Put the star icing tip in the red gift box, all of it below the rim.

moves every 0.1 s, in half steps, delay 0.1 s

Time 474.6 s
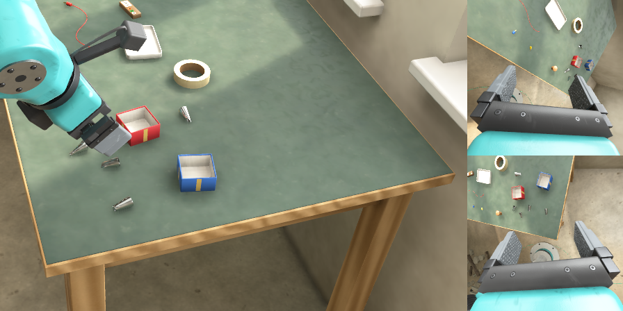C543 R476641414533580550564520425094 L405652539562578509565456438094

hold
R503506513500498500500
R510518535498494500500
R517530560496492499500
R521538575494488499500
R523544584495486497500
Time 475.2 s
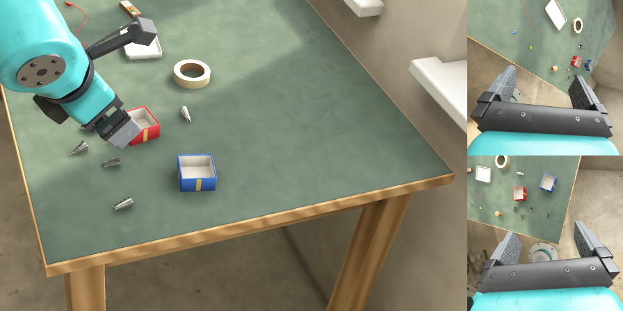C543 R479646423531581550567518428094 L405652539562578509565456438094

R523546586495486497500
R522546588495488497500
R523546586495488497500
R523548584495486497500
R523548584495486497500
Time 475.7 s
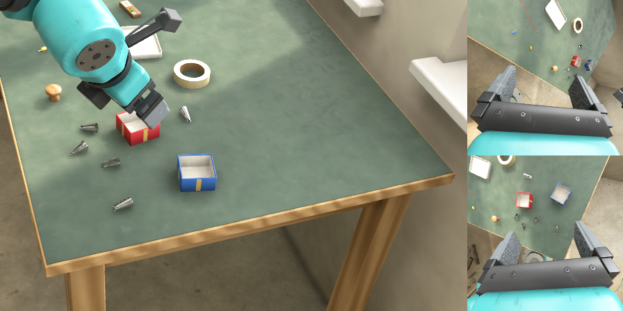C543 R485657444528583549575513435094 L405652539562578509565456438094

R524548582497488497500
R521550583497488497500
R521554583495486497500
R522554581495486495500
R522554579495486495500
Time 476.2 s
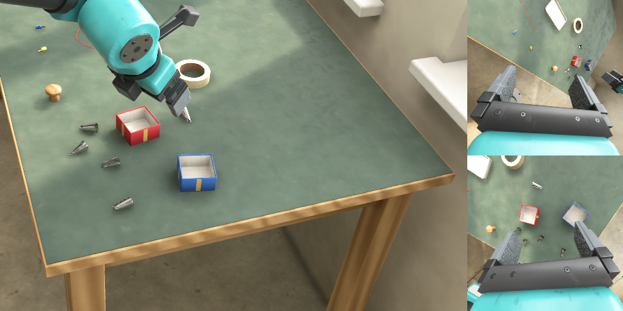C543 R492672468523585547584507446094 L405652539562578509565456438094

R522556579495486495500
R523558577497488497500
R523560577497488497500
R519554568497488495500
R514544555497490495500
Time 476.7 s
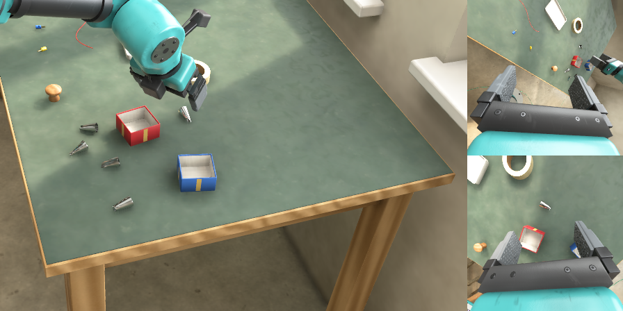C543 R499688490520586546590502457094 L405652539562578509565456438094

R510530535499494498500
R506518520
R502506507
hold
hold
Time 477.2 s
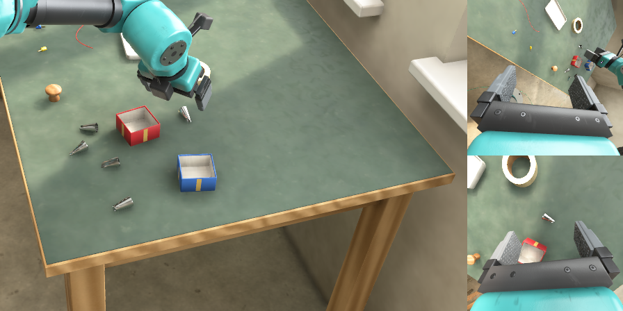C543 R501694496519587546592501460094 L405652539562578509565456438094

R500500502494492499491
R499502506488484497482
R496506507483480494500
R496508507481476493488
R495508511480472491500
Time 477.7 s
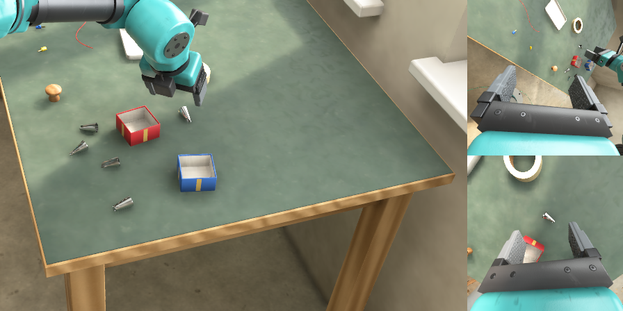C543 R500695497517590540596494472072 L405652539562578509565456438094

R497508512480472491491
R497508512480474489500
R500510508480474487490
R500510508480472487500
R500510508482472488490
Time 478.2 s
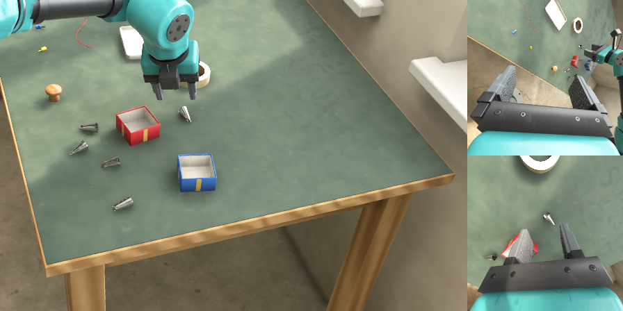C543 R500697500517595526598482500049 L405652539562578509565456438094

R500510508483472486500
R502510507483474484500
R504512507486474482500
R505512505488474483500
R503512503489476485500
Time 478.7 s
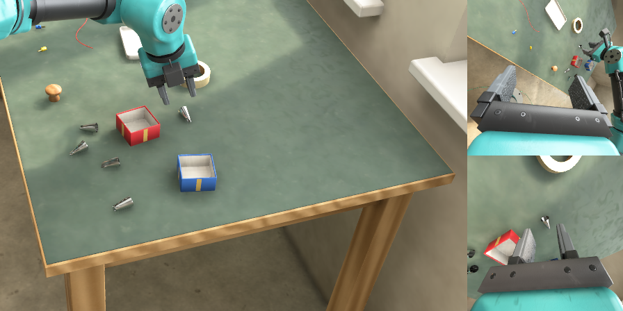C543 R500700502526595517591471528040 L405652539562578509565456438094

R503508503491482487500
R504506501496490493500
R502502500499496496500
R500500498499498498500
hold
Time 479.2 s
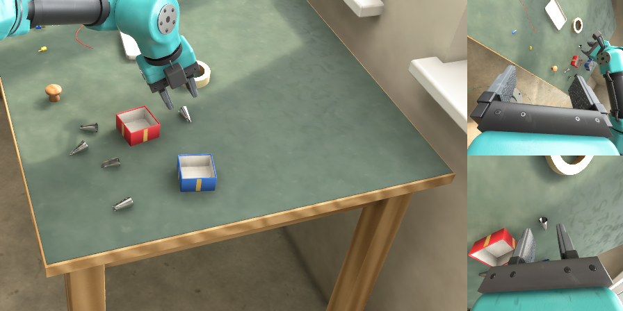C543 R501701502532594514585465540040 L405652539562578509565456438094

hold
R504514499502500500488
R508528500
R510540500501502502500
R512540503500502502491
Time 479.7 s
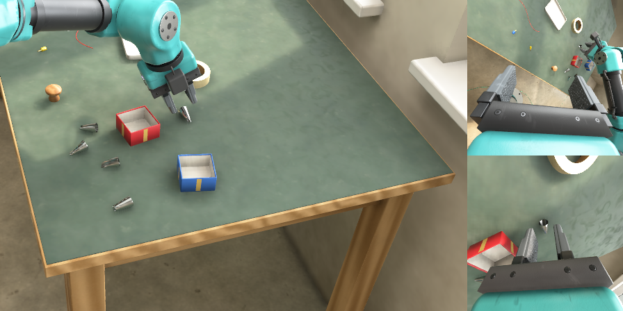C543 R502705502531594515585465540028 L405652539562578509565456438094

R512534503500500500500
R507522504
R503508503
hold
R500504502500500500478
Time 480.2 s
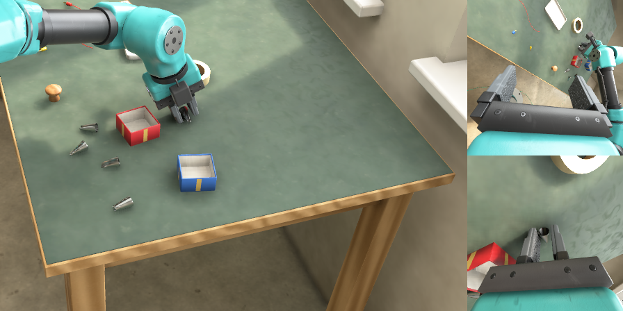C543 R504711503531594515585466540022 L405652539562578509565456437094

hold
hold
hold
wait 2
R498482500500498502500
R493458496497496505500
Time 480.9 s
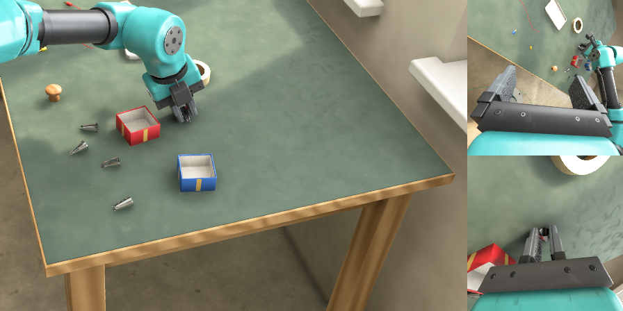C543 R504711503530594515585466540017 L405652539562578509565456438094

R477436484496492509500
R458432471495490513500
R439446455492488515500
R426476447492488517500
R434502451492490515500
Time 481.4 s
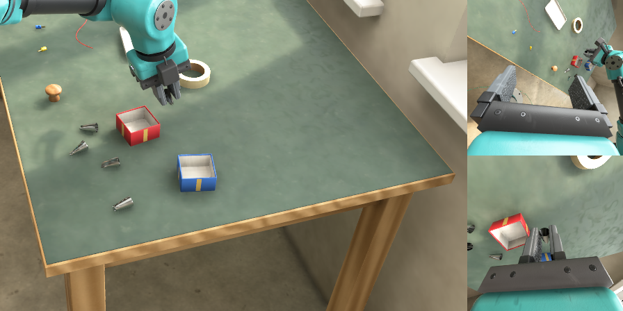C543 R493697496520597513584476549017 L405652539562578509565456437094

R447518463493492511500
R468520478496494507500
R486512490
hold
hold
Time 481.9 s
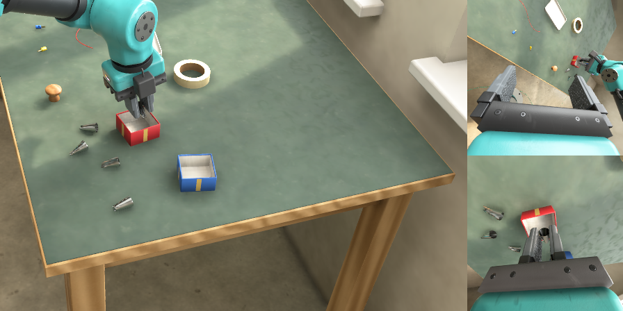C543 R484700489513599510583484554017 L405652539562578509565456438094

R500500500
hold
R500502500
R500506500498502501500
R498514501
R498524501500502500500
R500532500
R500532500
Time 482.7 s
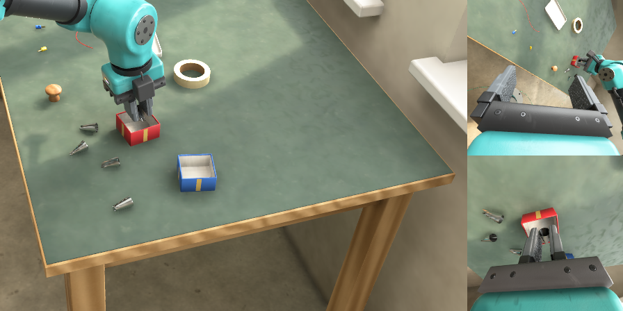C543 R483703490512599509583485553017 L405652539562578509565456438094

R500530500
R500522500
R500514498
R500506498
hold
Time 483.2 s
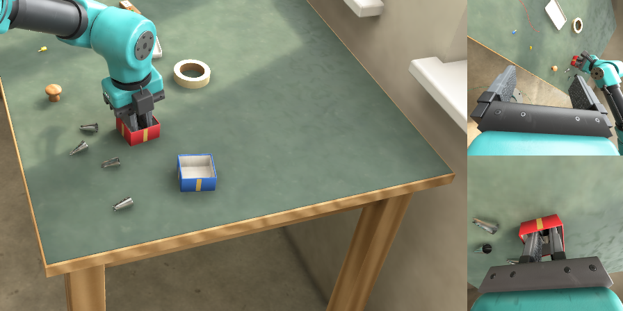C543 R483710490512599509584485553017 L405652539562578509565456438094

hold
R500500502500500500510
R500498502500500500505
R500484502
R498468500
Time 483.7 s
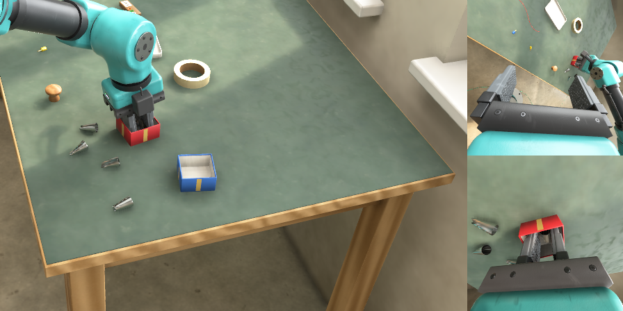C543 R483710490512599509584485553022 L405652539562578509565456438094

R492450498
R489438495
R485430494
R481428491500500500540
R480434491500500500540
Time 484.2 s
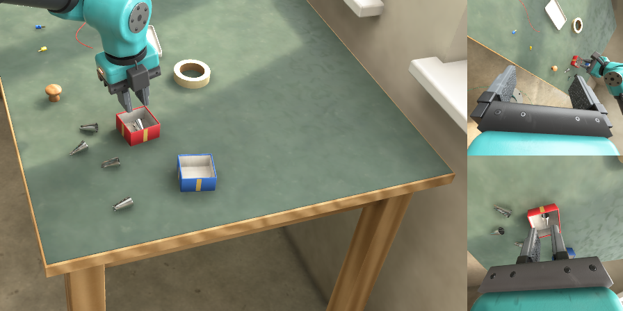C543 R481694489512599510584484553022 L405652539562578509565456438094

R480444491500500500540
R481456493500500500540
R485464494500500500540
R489478495500500502540
R495486497500500502534
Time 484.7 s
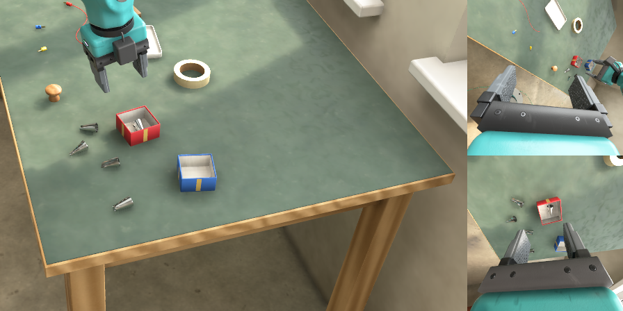C543 R476681487513599510584484553065 L405652539562578509565456438094

R498496500500500500500
hold
hold
hold
hold
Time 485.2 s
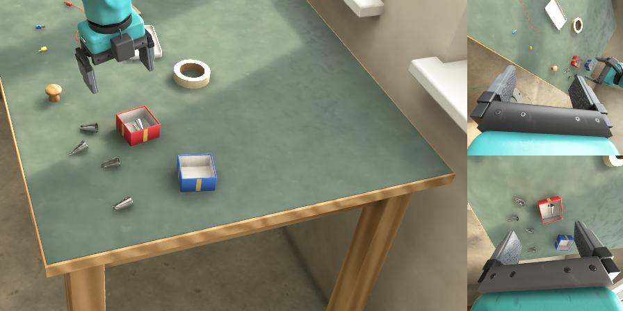C543 R475680487512599510584484553094 L405652539562578509565456438094

hold
hold
hold
hold
hold
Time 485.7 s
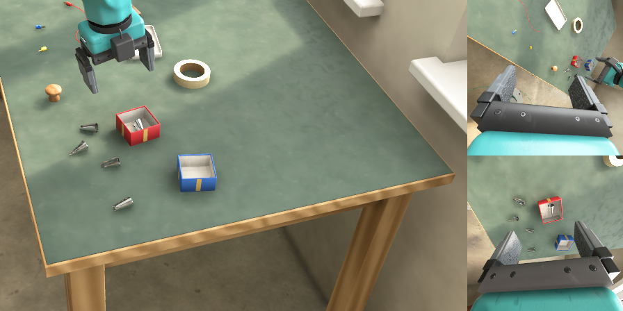C543 R475680487512599510584484553094 L405652539562578509565456438094

done
